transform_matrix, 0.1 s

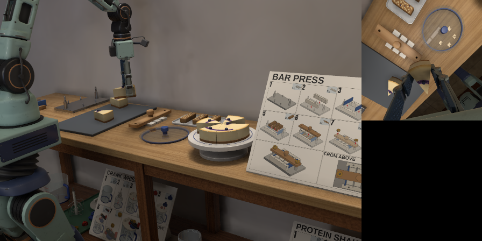R 469 -45 168, 0 0 -100, -58 -81 0, 48. Base. Camera -711 -1234 538, 75 60 -29, 61 -79 -8
matrix: 0.812 -0.583 -0.004 0.469 -0.583 -0.812 0.003 -0.045 -0.005 0.000 -1.000 0.168; gripper: 0.048
base: 0.000 0.000 0.000

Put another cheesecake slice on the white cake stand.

matrix: 0.926 -0.378 -0.003 0.477 -0.378 -0.926 -0.001 -0.107 -0.003 0.002 -1.000 0.168; gripper: 0.047
